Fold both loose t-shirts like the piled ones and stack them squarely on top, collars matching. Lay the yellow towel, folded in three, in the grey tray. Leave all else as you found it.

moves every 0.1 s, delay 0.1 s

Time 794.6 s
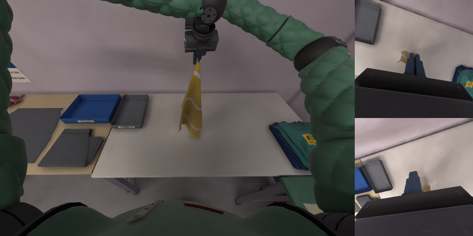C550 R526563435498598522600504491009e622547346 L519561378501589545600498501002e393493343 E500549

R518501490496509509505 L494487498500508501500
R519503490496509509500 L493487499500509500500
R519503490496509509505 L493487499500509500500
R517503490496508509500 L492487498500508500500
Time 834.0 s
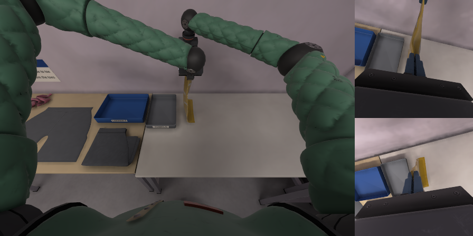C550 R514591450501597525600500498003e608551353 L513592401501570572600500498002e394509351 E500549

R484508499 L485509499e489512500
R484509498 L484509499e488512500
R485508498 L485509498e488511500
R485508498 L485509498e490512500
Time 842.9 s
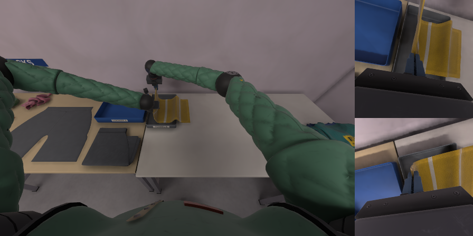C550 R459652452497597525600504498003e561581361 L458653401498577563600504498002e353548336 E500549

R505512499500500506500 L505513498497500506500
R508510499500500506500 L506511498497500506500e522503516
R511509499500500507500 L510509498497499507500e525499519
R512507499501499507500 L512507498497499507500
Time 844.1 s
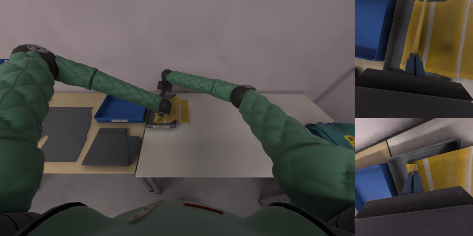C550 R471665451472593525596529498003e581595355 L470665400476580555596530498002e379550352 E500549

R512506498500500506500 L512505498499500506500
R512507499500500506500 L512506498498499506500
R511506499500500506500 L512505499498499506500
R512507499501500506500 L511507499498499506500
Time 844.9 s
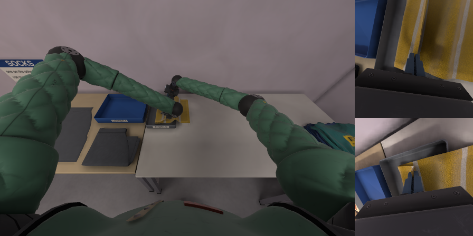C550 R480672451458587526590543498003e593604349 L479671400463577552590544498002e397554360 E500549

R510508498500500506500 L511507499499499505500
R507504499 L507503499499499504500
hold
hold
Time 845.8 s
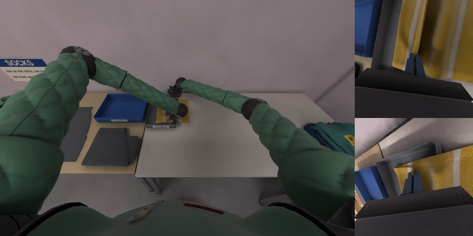C550 R482674451454585525588548498003e596607347 L481673400459576551588548498002e403555362 E500549

hold
hold
hold
R500498499500500500510 L500499498500500500510
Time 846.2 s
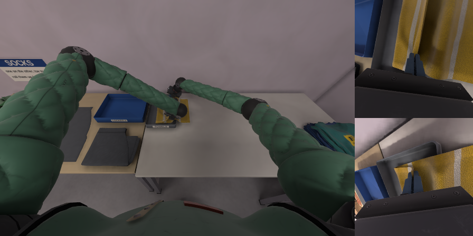C550 R482674451454585525588548498003e595607347 L481673400459576551588548498002e403555361 E500549

R500498499500500500517 L501500498500500500518
R499499499501500501500e490501502
R499499499501500501508 L501499500500500500508
hold
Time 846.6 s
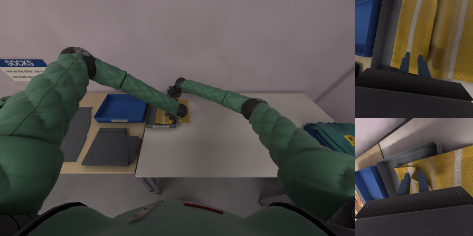C550 R482674451454585526587548498028e595607347 L481674400459576550588548498028e403555361 E500549

R501498499500500500508 L501499499500500500507
hold
R502498499 L502498498
R505496498500500498500 L505497498498499498500
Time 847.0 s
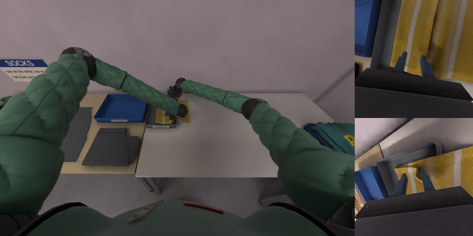C550 R482674451454585526587548498036e596607346 L482674400459576550588548498035e404555362 E500549

R509494498500500497504 L509496497497499497505
R510492499500500497500 L510494498496498497500
R511493499500500497500 L511494497496498497500
R512490499499500496500 L512491497495497496500
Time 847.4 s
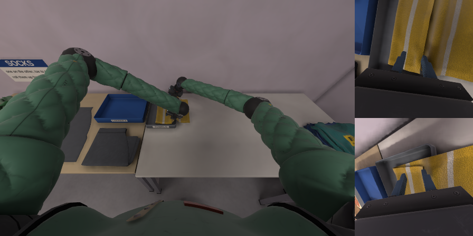C550 R487672451458587526590544498040e598605347 L486672399462581544590544498040e404556362 E500549

R512488499498499495500 L512488497494497495500
R512485499497499495500 L511485498494498495500
R512485499497499495500 L511485498494498495500e502498501
R512485498497499495500 L511485498493497496500
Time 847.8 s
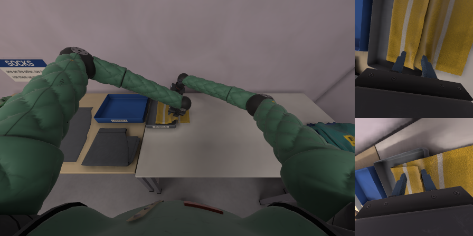C550 R492667451463590522592539498040e600600348 L490667398465586537592538498040e403554361 E500549

R510486498497498496500 L512486498494497496500
R506490499498499497500 L507491498496498497500
hold
hold
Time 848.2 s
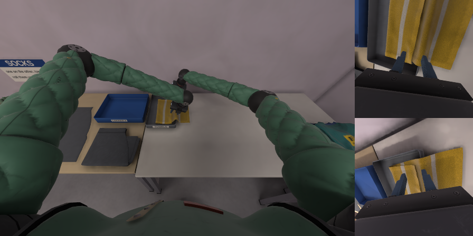C550 R494664451466592519594535498040e600597349 L494664398468590530594534498040e402553361 E500549

L499499499
hold
R503498499499499499500 L502498499499500499500
R511497499497499497500 L510498499496499497500
R518497501495499495500e489493506 L517497499494498495500
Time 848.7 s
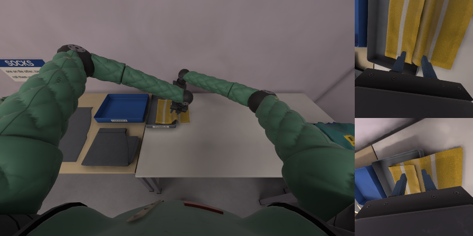C550 R496663451468593517594533498040e600596349 L495664398469591527595532498040e402554361 E500549

R522497501495498493500 L522497498492498493500
R522496502495498493500 L522497497491498493500
R522496501495499493500 L522497497491497493500
R522498501495499493500 L521498497492497493500e510515502
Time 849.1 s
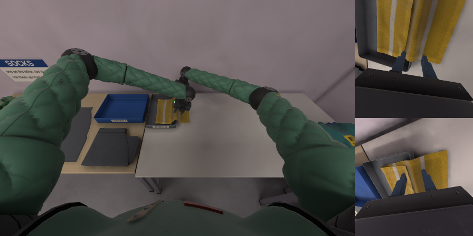C550 R504663452475596510597525498040e600592350 L503663397476596516597524497040e404558362 E500549

R520504500496499495500 L520504497494499495500e515516503
R520509501497499496500 L520509497495499496500e517519503
R519512500497499497500 L520513497495499497500e519522503
R519511501497499497500 L520513498495499497500e521522503
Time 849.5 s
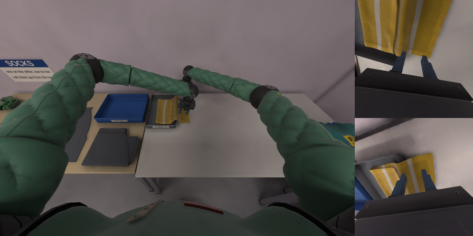C550 R514667452482598503598518499040e601592350 L513667396483598506598517498040e409563362 E500549

R519513501497500497500 L519513498496500497500e519521502
R517510500498500497500 L516510498497500497500e518518502
R510505499 L509505498
hold
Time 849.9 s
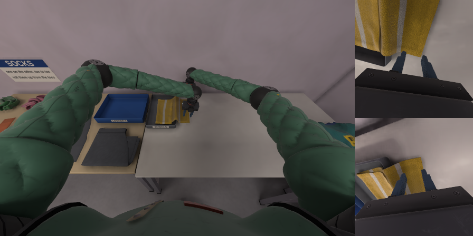C550 R521671452486599500599514498040e601593349 L520671396486599501599514497040e414568363 E500549

hold
hold
L499499499
R499499499
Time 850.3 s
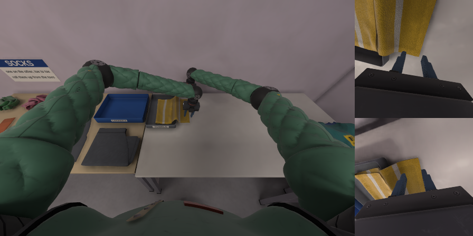C550 R521671453486599500599514498040e601593350 L519671396486599501599514497040e414568363 E500549

R500507500 L500507498499499500500
R500517501 L499517498
R500525501 L499525497
R500526502e476514503 L499527498
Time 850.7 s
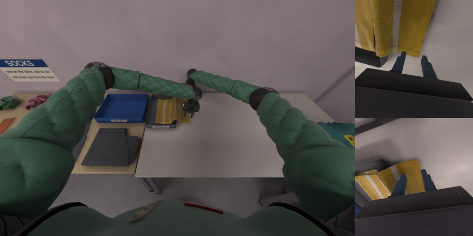C550 R521676453486599500599514498040e599596350 L519676396486599500599514498040e415572363 E500549

R500517501 L499518498
R500506500 L499507498
R500499499
hold
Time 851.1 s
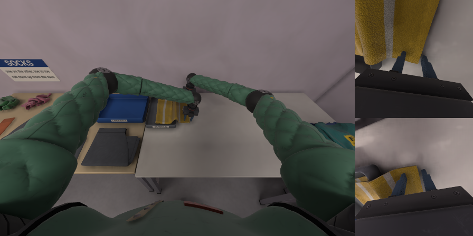C550 R521683454486599500599514498040e597597349 L519683395486599500599514498040e416575362 E500549

hold
R499500499 L499500499
R498501499 L499501499
R498502499 L499502499
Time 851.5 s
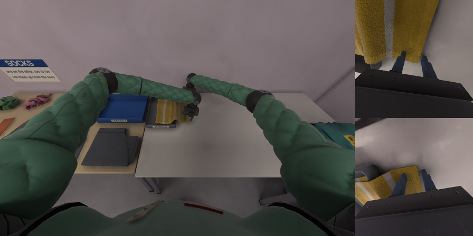C550 R521683454486599500599514498040e597598350 L519683395486599500599514498040e416576362 E500549

R499501499 L499502499
R499501498 L499501499
R499502498 L498502499
hold
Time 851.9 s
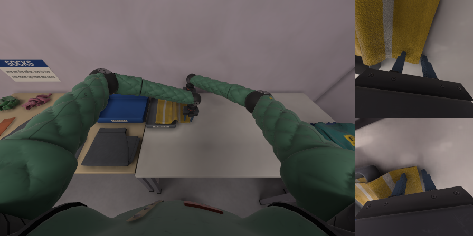C550 R521684454486599500599514498040e596598350 L519684396486599500599514498040e416576362 E500549

hold
L499501499
hold
R499502498500500500500
hold
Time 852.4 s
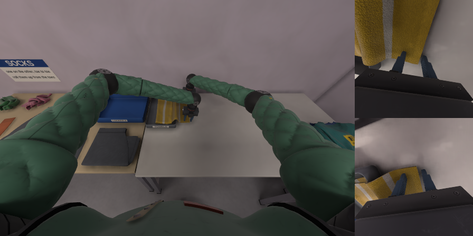C550 R521684455486599500599514498039e596598350 L520684396487599500599513498040e416577363 E500549

hold
R499502498500500500495 L498501499500500501494
R498502498 L497501499
R497501498500500501489 L497501499500500501490
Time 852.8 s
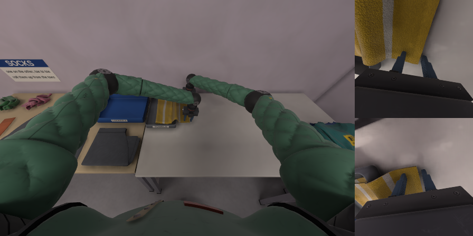C550 R521684455487599500599513498038e596598350 L519684396486599500599514498034e416577363 E500549

R496501498500500501500 L496501499
R495500498500500501492 L496501499500500500495
R494501498 L495501499
R495500498500500500495 L495500499500500500493
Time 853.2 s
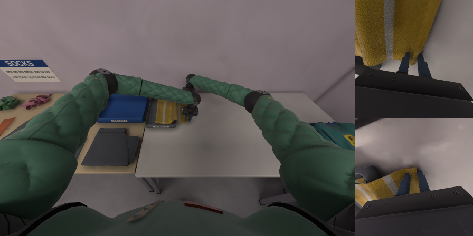C550 R520684454486599500599514498021e595598350 L518684396486599500599514498022e415577362 E500549

R495500499 L495500499
R495500499500500500494 L496500499500500501495
L496501499
R498500498500500501497 L497501499500499500497
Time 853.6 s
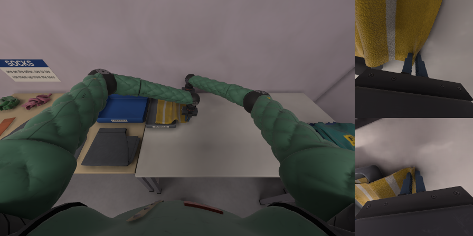C550 R519684454487599500599513498010e594598350 L517684396486599500599514498010e415577362 E500549

R498500498 L496501499
R497501499 L496501499500500500500
R497501499 L496501499
R497501499 L496501499
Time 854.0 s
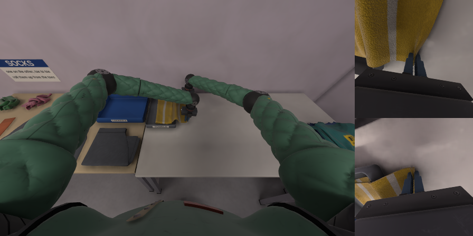C550 R518684454486599500599514498005e594599351 L517684396486599500599514498006e414577362 E500549

hold
hold
hold
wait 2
R500494498 L499494499
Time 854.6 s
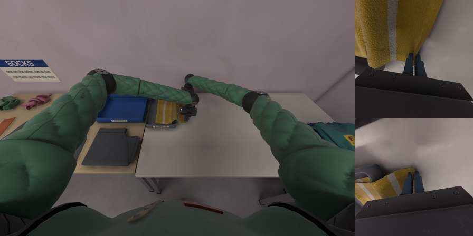C550 R518684454486599500599514498005e594599351 L516684396486599500599514498006e414577362 E500549

R500487497500500499500 L499487499
R501482498 L500482499
R501479497501500499500 L500480499501500499500
R500478497501500499500 L500479498501500498500
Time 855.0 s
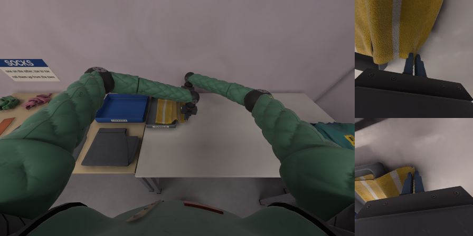C550 R518678453487599501599513498005e597596350 L516678395487599500599513499006e412573362 E500549

R497477498501500498500 L499478498500500497500e493494499
R496477499501500497500 L497478499500500496500e492494499
R496478499501500497500 L496479500500500496500e489494498
R494481499501500497500 L494482498499500496500
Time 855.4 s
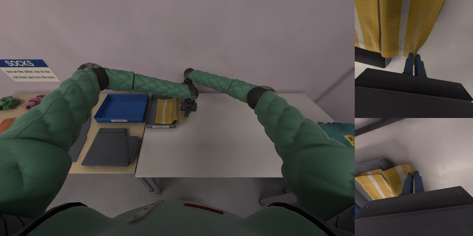C550 R517670453490599502599510498005e598592351 L515670396491600501600509498006e407569362 E500549

R492483499501501497500 L493484499499500496500
R490485498501500496500 L491485499500500496500
R490485498501500496500e481492507 L491485498500500496500
R489484498501500497500 L490484498500500495500
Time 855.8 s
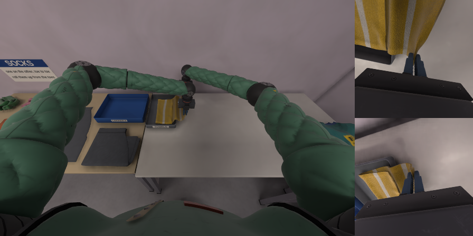C550 R513663453496600503600504498005e596587353 L512663395498600500600502498006e400567360 E500549

R489484498501500497500 L491484498500500495500
R487487498501500497500 L488486499500500496500
R486489499501500497500 L486490499500500496500
R485490499501500497500 L484491499500500496500e484501494
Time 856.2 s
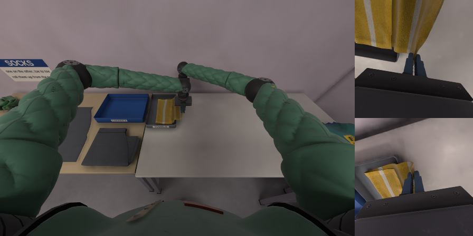C550 R509659453499600505600501498005e592584355 L508659395503600500600497498006e391566357 E500549

R484489498501500497500 L485490499500500496500
R484489498501500497500 L485489499500500496500
R484491498501500497500 L485491498500500496500
R483494498501500497500 L485494498500500496500
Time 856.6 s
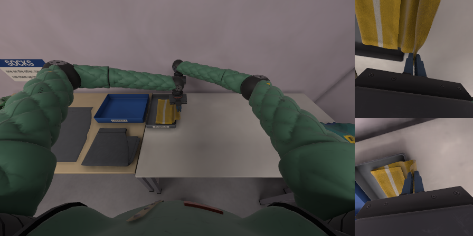C550 R502656453503600506600497498005e586582357 L501655395509600500600491498006e382564354 E500549

R483497499501500497500 L483497499500500496500
R482498499502500497500 L482499499500500496500
R482498498502500497500e470498505 L483499499500500496500
R483498498501500497500 L483499498500500496500
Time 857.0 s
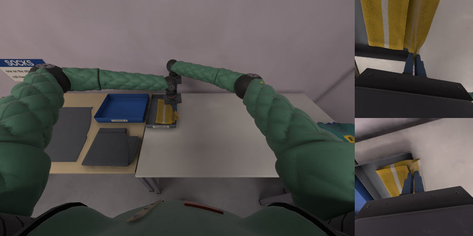C550 R495655453508599507600492498005e580581359 L494655395515599499599485498006e374566349 E500549

R482498499501500497500 L483499499500500496500e485505491
R484502498501500497500 L485501498500500496500
R485503498501500497500 L487503499500500496500
R488505498501500497500 L488505499500500496500
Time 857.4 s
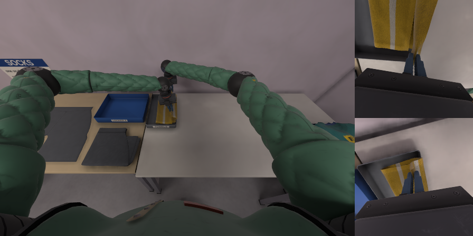C550 R488656453512599509599488498005e572580360 L488656396521598499598479498006e366567345 E500549

R487505498501499497500 L488506499500500496500
R488505498502500497500 L488506498500500496500
R487505498502500497500 L487505498500500496500
R487505498501500497500 L487505498500500496500
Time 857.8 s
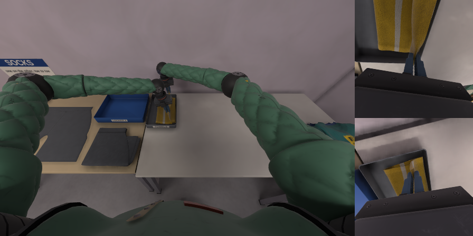C550 R482659453517598510599484498005e564581360 L482659396526596499596474498006e360570340 E500549

R487505499501500497500 L487506499501500496500
R487507499501500497500 L488508499500500496500e493509493
R487510498501499497500 L488510499500500496500
R486511498501499497500 L488511498500500496500
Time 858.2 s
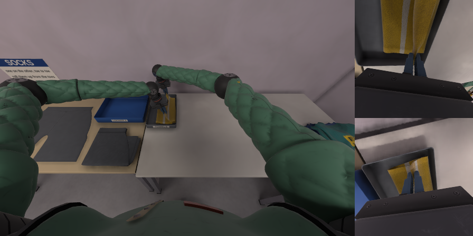C550 R476664453521597511598479498005e556583360 L476664396533594499594467498006e355573336 E500549

R486511498502500497500 L487512498500500496500
R486510498502500497500 L487511499500500496500
R487511498501500497500 L487511499500500496500
R490510498501500497500 L489510498500500496500
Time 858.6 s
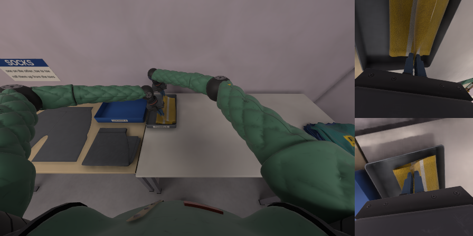C550 R470669453526596513597474498005e546585359 L470669396538592499592462498006e350577331 E500549

R491510498501500497500 L491510499501500497500
R493509499501500498500 L493510499501500498500
R492509498501499498500 L493510499500500498500
R494508498501499498500 L493509499500500497500
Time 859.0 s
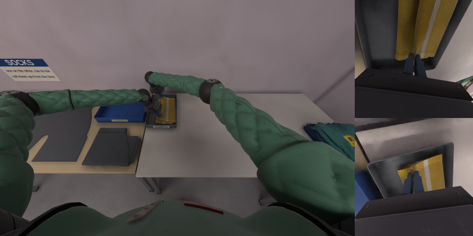C550 R466674453529595514596471498005e539588358 L467673396542591499591458498006e347580328 E500549

R493508497501500498500 L493509498500500497500
R496504498 L496505498
R499501498
hold
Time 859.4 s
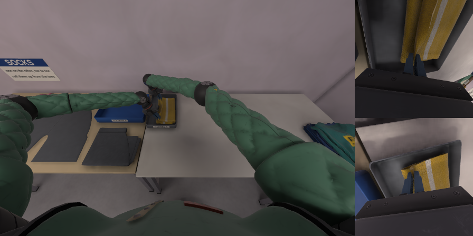C550 R465676453530594515595470498005e535590356 L466676396544590499590456498006e346582326 E500549

R502498498
hold
hold
L501498499
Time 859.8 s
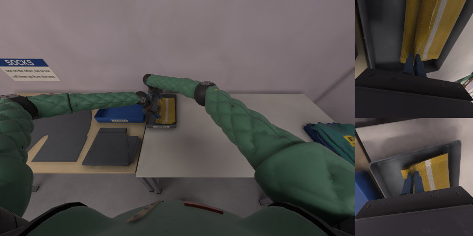C550 R465676453530594515595470498005e534590356 L465676396544590499590456498006e345582326 E500549

L502498499
hold
hold
hold
R500498498 L500498499500500502500e506499506
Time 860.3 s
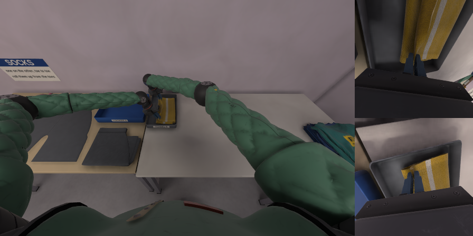C550 R465676453530594515595470498005e534590356 L466676396544590499590456498006e346582326 E500549

R500498498500500501505 L499499499500500503505
R500498498 L499499499500500504500
R500499498500500502511 L499500498500500505510
L499499499500500505500
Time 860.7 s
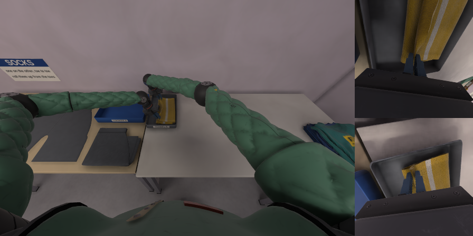C550 R464676453529595514596471498016e535590356 L465676396540592499592460498015e347580328 E500549

R499498498500500502500 L498499499500500505500
R496499498500500503500e480502495 L496500499500500507500
R494500498500500505504 L493500499500500510504
R493500498500500506500 L492501499500500511500
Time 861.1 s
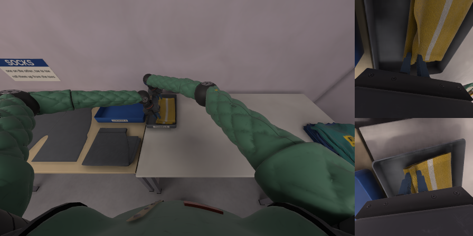C550 R463677453526596514597474498020e535589357 L463676396531595499595469498020e349578330 E500549

R493501498500500506500 L493501499500500511500
R493500498500500506500 L492500498500500510500
R492498499500500507500 L491499499500500508500
R492498499500500507500 L490499499500500507500e507495507
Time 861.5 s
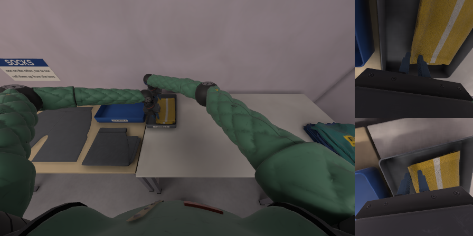C550 R459677453517597514598483498020e536590356 L460677396517598499598483498020e351575333 E500549

R491498498500500507500 L491499499500500507500
R491498498500500507500 L491498499500500507500
R492497498500500507500 L491497498500500507500
R492492498500500507500 L492491498500500507500
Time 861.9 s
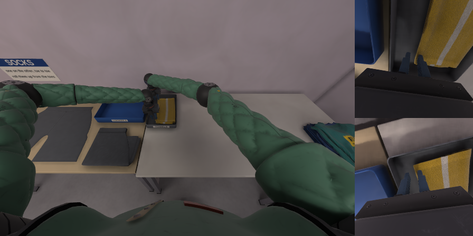C550 R455677453508599514600492498020e538592356 L455677396508600500600492498020e353572334 E500549

R493484498500500507505 L493484499500500507505
R497475498 L498475499500500505500
R502468499501500502510 L502469499500500502510
R504464499e496486504 L504465499e500486503
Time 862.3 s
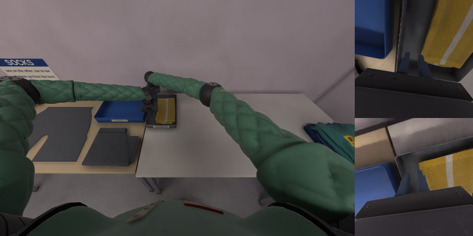C550 R452669453500599515600500498030e543589358 L453668396500600500600500498030e352567335 E500549

R504467499e494486503 L503468498
R502478499 L502479499
R502491499 L501492499
hold
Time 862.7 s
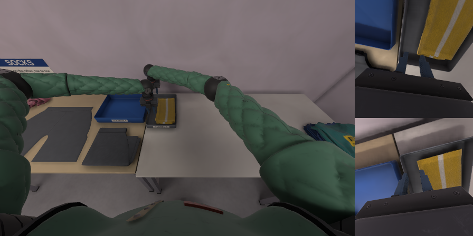C550 R453660454500599515600500498030e546584360 L454660396500600500600500498030e351562335 E500549

hold
hold
hold
hold
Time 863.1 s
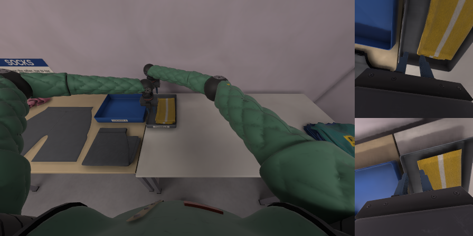C550 R453660453500599515600500498030e547584359 L454660396500600500600500498030e351562334 E500549

L502498498
hold
hold
hold
